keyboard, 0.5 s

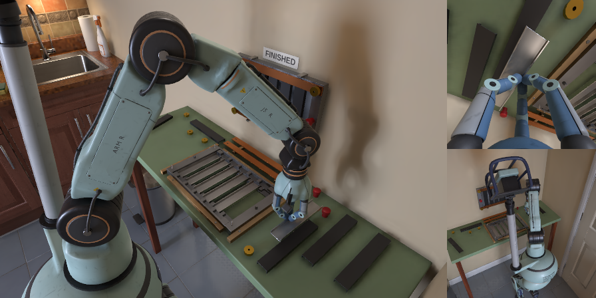R 172 608 515, 3 100 -3, -63 4 77, 0, tips 0 -8 147, 6 5 146, -6 5 146. Base. Camera 677, -1 59 80, 100 2 0

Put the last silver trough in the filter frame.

> a97 f1 w69 k1 l1
